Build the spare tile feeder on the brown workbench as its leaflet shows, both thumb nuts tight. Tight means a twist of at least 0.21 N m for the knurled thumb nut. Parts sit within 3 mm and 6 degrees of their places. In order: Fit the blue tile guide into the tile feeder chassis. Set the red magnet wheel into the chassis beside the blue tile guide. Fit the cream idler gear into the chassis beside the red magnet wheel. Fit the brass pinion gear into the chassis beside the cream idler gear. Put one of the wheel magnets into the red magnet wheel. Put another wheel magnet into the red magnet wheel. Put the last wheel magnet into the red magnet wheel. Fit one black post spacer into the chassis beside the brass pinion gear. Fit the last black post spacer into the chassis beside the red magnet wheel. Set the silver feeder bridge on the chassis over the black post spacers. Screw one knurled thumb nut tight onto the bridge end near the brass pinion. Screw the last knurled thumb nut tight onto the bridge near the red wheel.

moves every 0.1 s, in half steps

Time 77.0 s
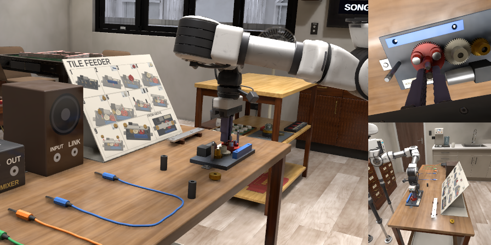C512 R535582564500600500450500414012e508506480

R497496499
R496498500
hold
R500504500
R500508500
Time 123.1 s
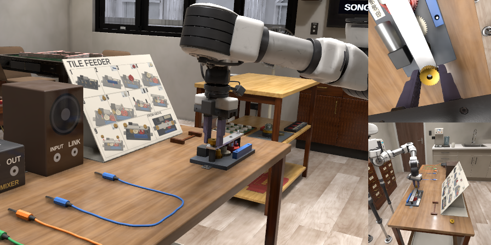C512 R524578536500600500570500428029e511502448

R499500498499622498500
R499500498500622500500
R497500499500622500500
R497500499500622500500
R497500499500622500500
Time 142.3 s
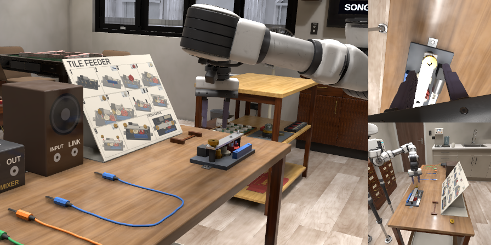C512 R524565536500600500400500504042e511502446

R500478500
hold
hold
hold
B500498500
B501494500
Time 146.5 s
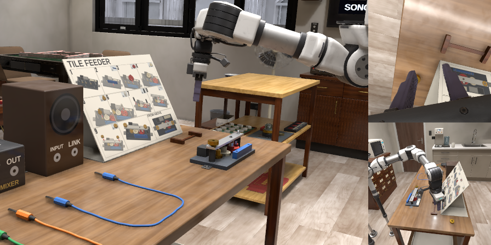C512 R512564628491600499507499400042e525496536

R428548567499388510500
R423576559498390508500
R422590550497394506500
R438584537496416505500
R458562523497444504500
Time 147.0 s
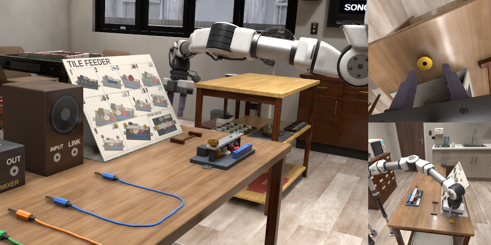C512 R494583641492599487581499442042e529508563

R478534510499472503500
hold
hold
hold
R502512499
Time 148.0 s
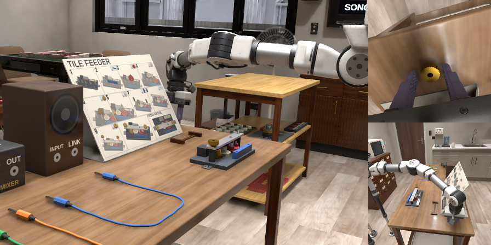C512 R493592641492599486585500448042e530515567

hold
R500502500
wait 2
R500500500500500500460
R500500500500500500460
R500500500500500500460
R500500500500500500462
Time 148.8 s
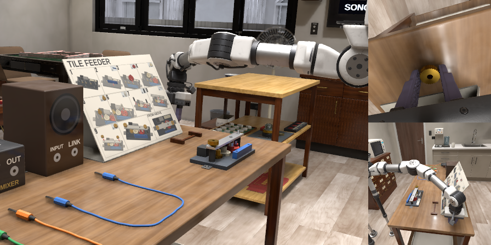C512 R493592641492599487585500448030e530515567

hold
hold
R500496500
R502474499500498500500
R505446497500494500500
R524420485500480500500
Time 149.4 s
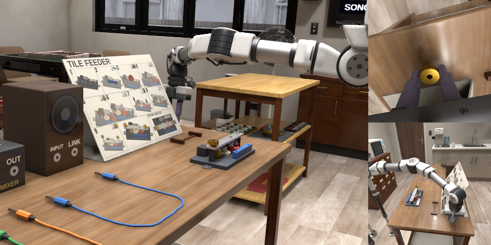C512 R494585641493599486587500451029e530512566

R546410472500462500500
R564428455498444501500
R576458442497432499500
R576484431499426498500
R572494424499424498500
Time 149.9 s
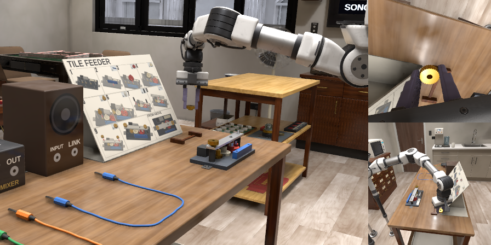C512 R511572627500599485600501504029e526499550

R566498418499422498500
R561500416499422498500
R557500414499424498500
R557500414499424498500
R557500414499422498500e507490400
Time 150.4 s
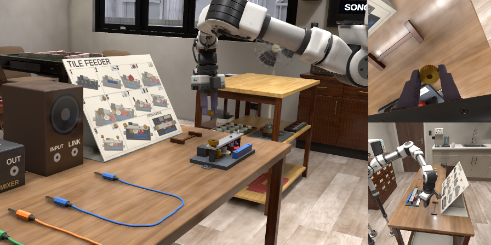C512 R526572605510599488575500566029e526491527

R555500413500422500500e511500396
R553502414500424500500e513516392
R551500415499424498500e523506393
R549500418499424498500e532496400
R544500426499424498500e535506405
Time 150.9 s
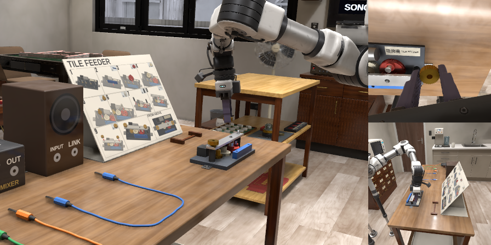C512 R540572583515599498516500599029e531491500

R536500441500426500500e534508417
R528500452500428500500e537494434
R519500469500444500500
R511500483499462498500
R505500493499480498500
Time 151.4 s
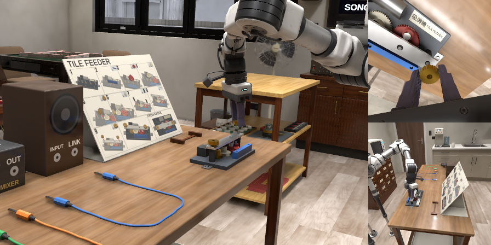C512 R545572574515599505466500594029e539489484

hold
hold
hold
R499502498
R499508498
R499510498
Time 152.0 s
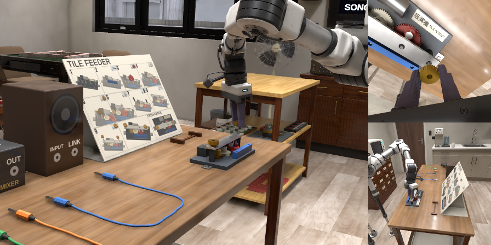C512 R545573574515599505465500594029e539489484

R500512500
R502512499
R502512499
R500510500
R500500500
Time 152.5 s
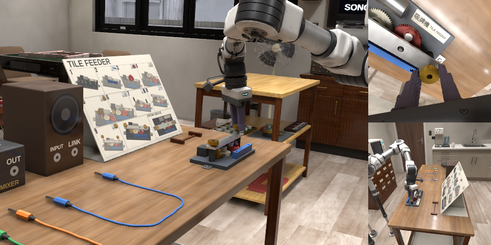C512 R546575574515599506465500594029e539490484

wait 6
R498502501
hold
R497504499
hold
R499506498
hold
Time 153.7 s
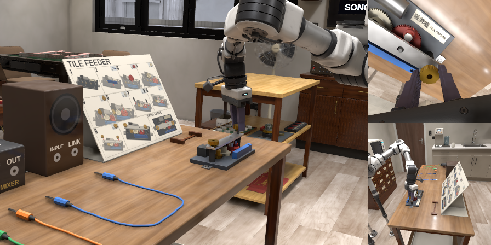C512 R546575574515599506465500594029e539491484

hold
R497506499
hold
R497504499
R498504501
R501506502
R502506499
hold
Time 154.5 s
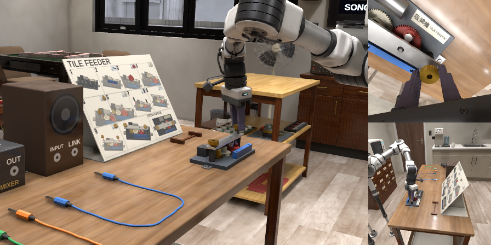C512 R545575574515599506465500594029e539490484

R502504499
R504504498
R503506496
R500506496
hold
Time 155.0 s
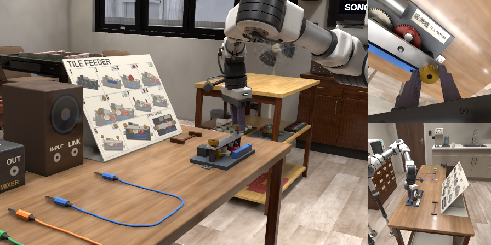C512 R546575574515599506465499594029e539490483

R496506497
hold
R496506500
hold
R495504503
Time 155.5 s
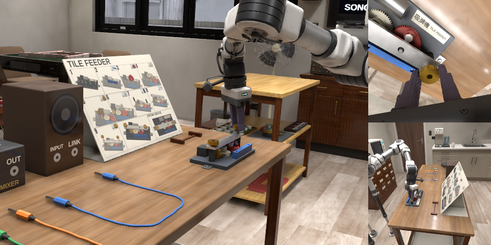C512 R545575574516599506465500594029e539491484

R497506504
R500506504
R505506504
R506504503
R508506502
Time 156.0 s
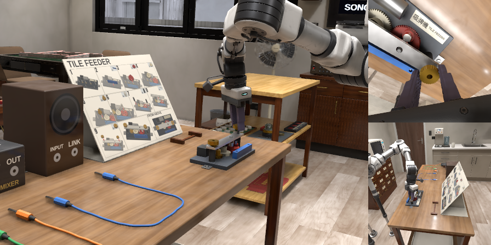C512 R545575574515599505465500594029e539490484

R507506501
R509506500500500500500
R502502499
R499500498
R499504498
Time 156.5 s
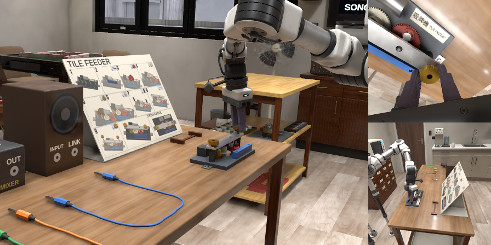C512 R546576574515599505465500594029e539490484

R500506500
R498506501
R500506500498500501500
R500508500
R500510500
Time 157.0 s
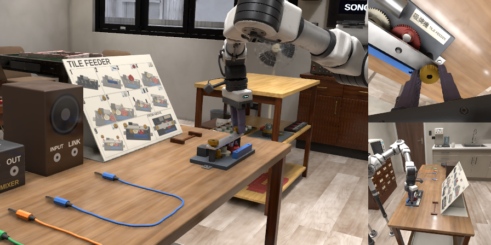C512 R546577574514599505465500594029e538491485

R500510500500500500500
hold
R500508500
hold
hold
R500506500
R500500500
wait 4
R500500500500500500511
hold
hold
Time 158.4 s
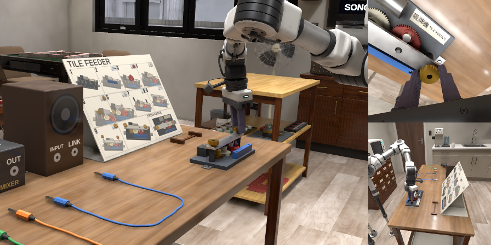C512 R546577574514599505465500594029e538490485

hold
hold
hold
R498500501498494501500
R498502501496468505500e498506496
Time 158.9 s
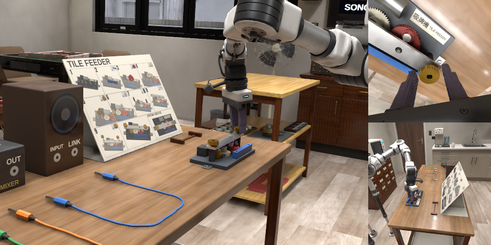C512 R546577574514599505464500593040e538490485

R498502501494440510500e500506496
R500500500492426511500e499498503
R497498499491426512500e493504508
R499500498490426510500
R500502500490432508500e492488523
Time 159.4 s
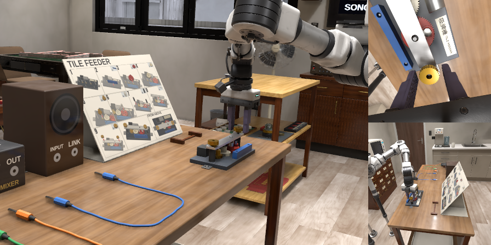C512 R546577574502600503417500556040e537491486

R500500500493458504500
hold
hold
R500500500500500500460
hold
hold
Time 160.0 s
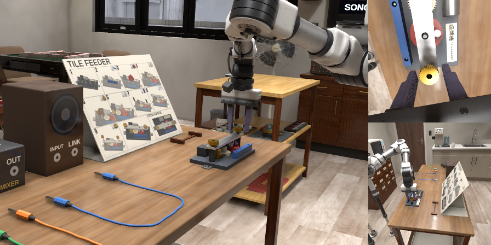C512 R545577574500600500408500539040e537489489

hold
hold
hold
hold
R500500500500528500500
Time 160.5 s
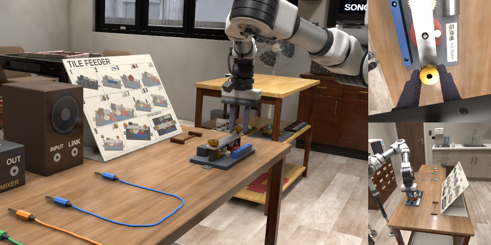C512 R546577574500600500409500541029e537489489

R500500500500574500500
R499500498500604500500
R499500498500614500500
R500500500499616498500
R498500501499616498500
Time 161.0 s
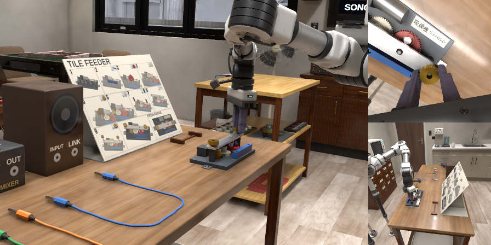C512 R546577574500600500480500598029e536493488

R498500501499614498500
R498500501500614500500
R498500501500616500500
R498500501500616500500
R498500501500616500500e497522495
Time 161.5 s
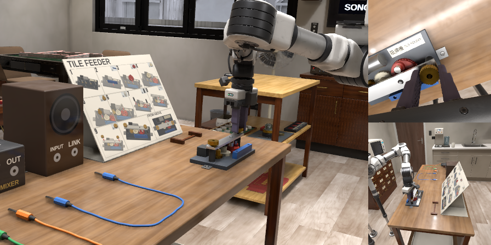C512 R546577574500600500574500567028e535496486

R498500501500616500500
R498500501499616498500
R498500501499614498500
R498500501500614500500
R498500501502616499500
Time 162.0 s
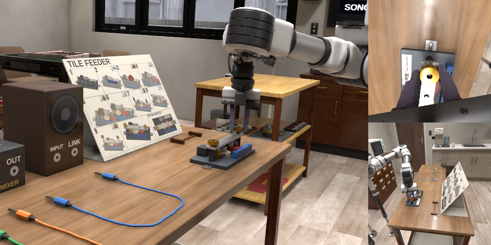C512 R545577574500600500596500471028e535501486

R501500502501616497500
R501500502499616498500
R500500500499616498500
R500500500499616498500
R500500500499616498500
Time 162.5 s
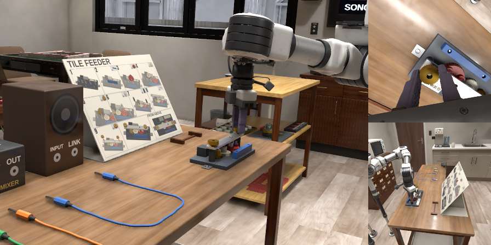C512 R545577574500600500523500403028e534504485

R500500500499616498500
R500500500499614498500
R500500500499614498500
R500500500499616498500
R500500500500616500500
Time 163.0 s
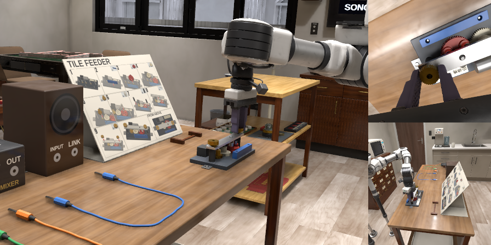C512 R545577574501600500427500431028e534506485

R500500500500616500500
R499500498500614500500
R499500498500586500500
R499500498500542500500
hold
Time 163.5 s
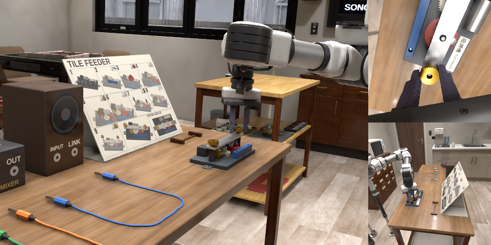C512 R546577574500600500400500495028e534508485

hold
R499500498500500500510
hold
hold
hold
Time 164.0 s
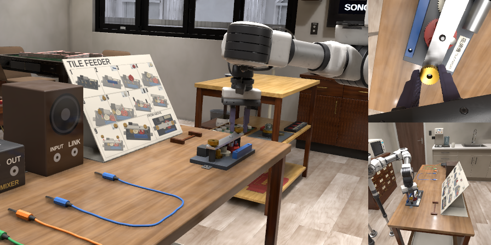C512 R545577574500600500400500495030e534508485

hold
hold
R501500502500498500500
R501500502500470500500
R500500500500426500500
